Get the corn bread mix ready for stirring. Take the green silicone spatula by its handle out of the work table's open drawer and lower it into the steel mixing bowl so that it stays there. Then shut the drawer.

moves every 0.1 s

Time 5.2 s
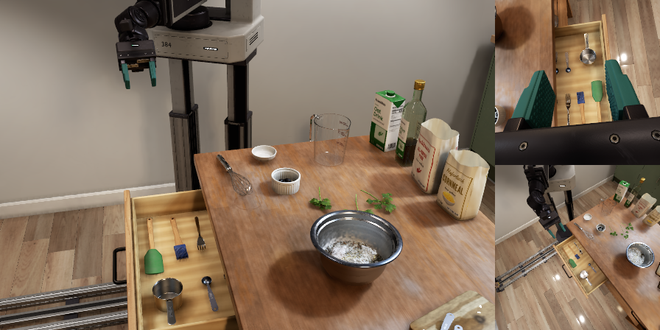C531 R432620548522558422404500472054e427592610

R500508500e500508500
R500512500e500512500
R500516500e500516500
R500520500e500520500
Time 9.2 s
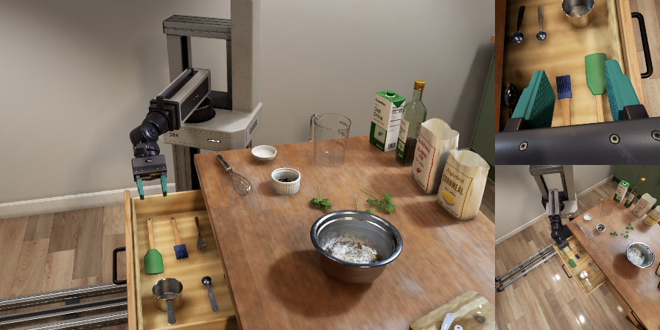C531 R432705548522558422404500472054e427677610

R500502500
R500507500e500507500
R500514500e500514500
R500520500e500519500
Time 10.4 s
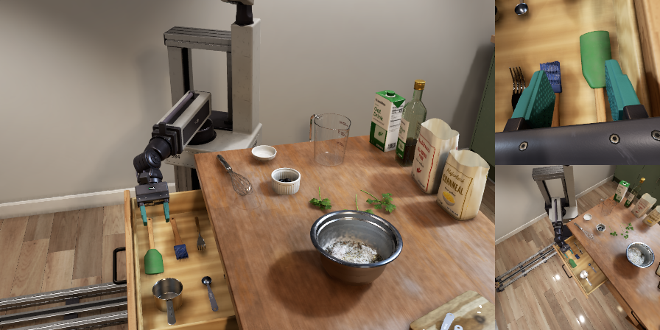C531 R432730548522560423404500472054e428699610

R500526500e500523500
R500526500e500523500
R500527500e500523500
R500526500e500523500
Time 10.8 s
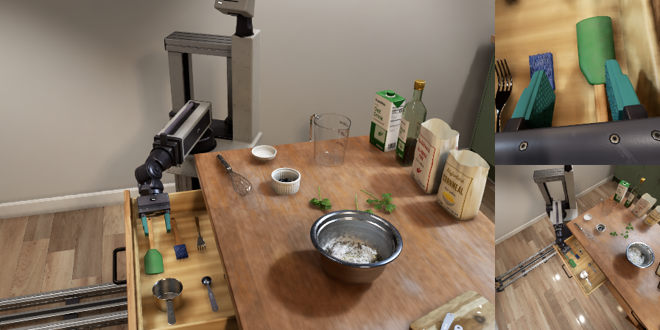C531 R432740548522560423404500472054e428709610

R500523500e500523501
R500517501e500520502
R500509500e500511502
R500502500
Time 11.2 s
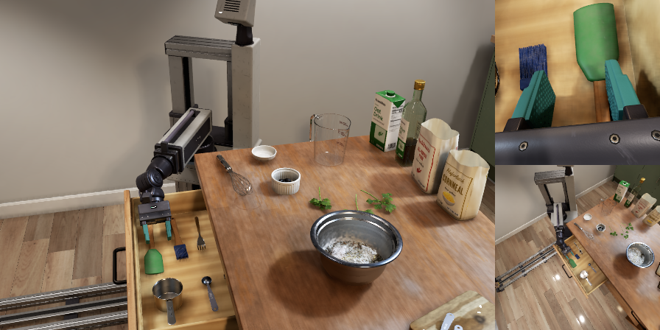C531 R432746548522558422404500472054e427717611

hold
hold
hold
R496506502504502501503
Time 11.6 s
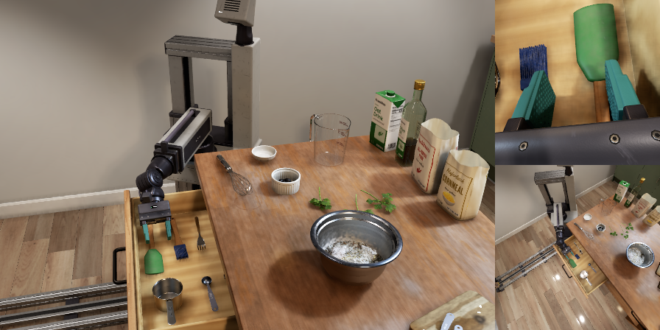C531 R432746548522558422404500473054e427717610

R493511505508504502500
R493512506509504502500
R495510507508503502500
R497508506506501502500
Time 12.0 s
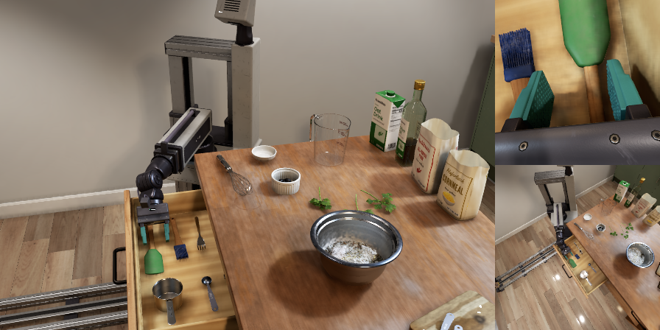C531 R429750551517568428403500477057e427717610

R499505504504500501500
R500503502
hold
hold
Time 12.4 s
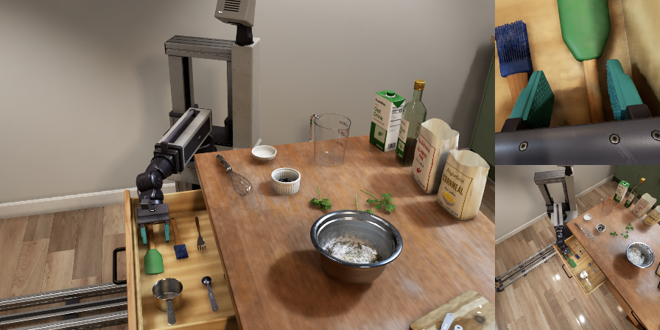C531 R429751552517570430403500477057e427717610

R500500500500500500460
R500500500500500500460
R499500500500500500460
hold
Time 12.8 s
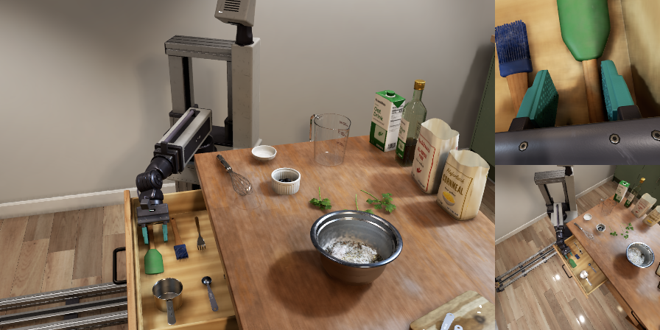C531 R429751552517570430403500477043e427717610

R500500500500500500460
R501500500500500500462
hold
hold
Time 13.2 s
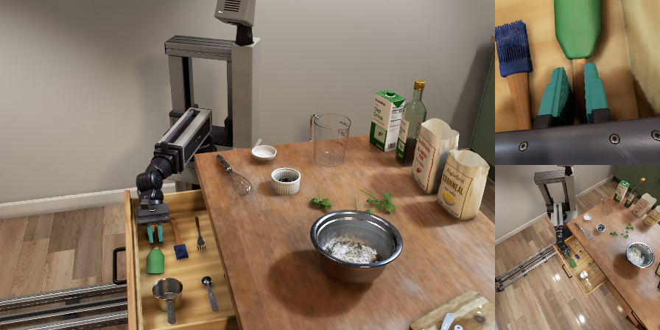C531 R429751552517570430403500477017e427717610

hold
hold
hold
hold
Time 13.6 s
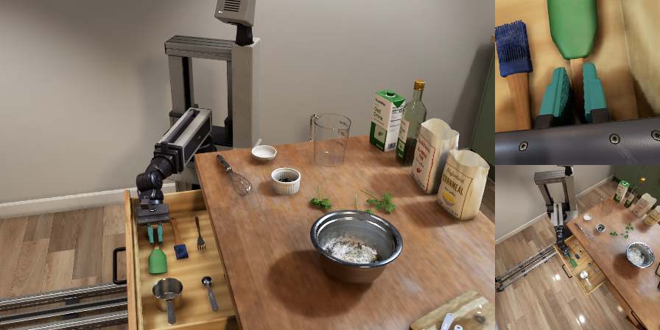C531 R429751552516570430403500477015e427717610

R500499500
R500496500
R500492500e500492500
R500488500e500488500
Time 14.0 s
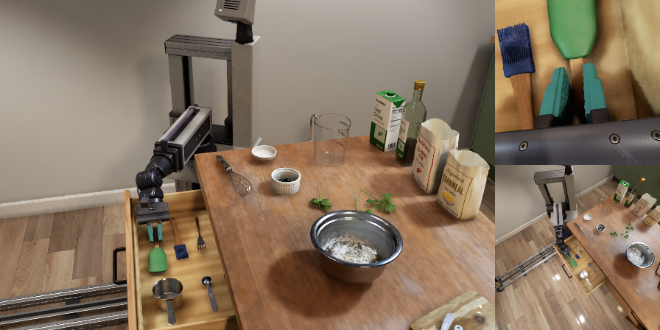C531 R429749552517570430403500477015e427716610

R500483500e500483500
R500478500e500480501
R500475500e500477501
R500472500e500477502
